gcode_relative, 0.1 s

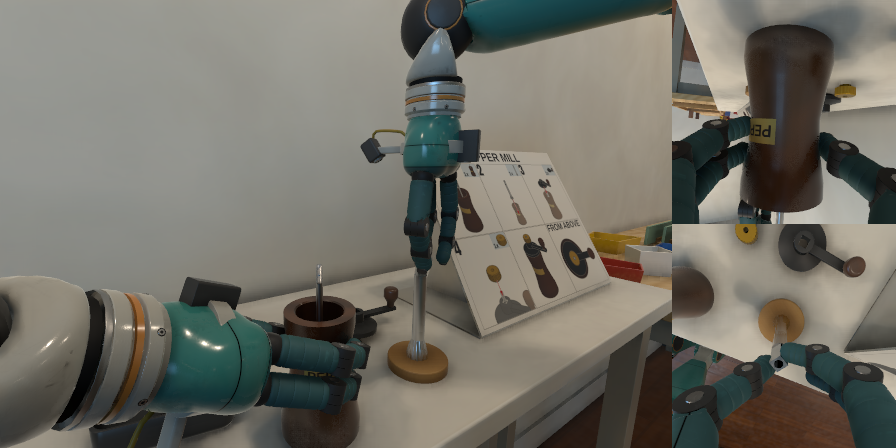R 368 -373 135, 0 -1 -100, 29 -96 1, 12, tips 0 -14 146, 12 5 145, -12 25 147. L 380 -222 76, 14 -90 -41, 99 16 -1, 47, tips 0 32 145, 12 -31 146, -12 -33 146. Base. Camera 177 -62 230, 73 -66 -17, -67 -74 0

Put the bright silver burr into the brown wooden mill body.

T1 G91 G1 X0.0 Y0.0 Z6.0 A0.0 B0.0 C0.0 S0.0
T1 M100 (thumb) 0.0 1.5 -1.0
T2 G91 G1 X0.0 Y0.0 Z0.0 A0.0 B0.0 C0.0 S31.4
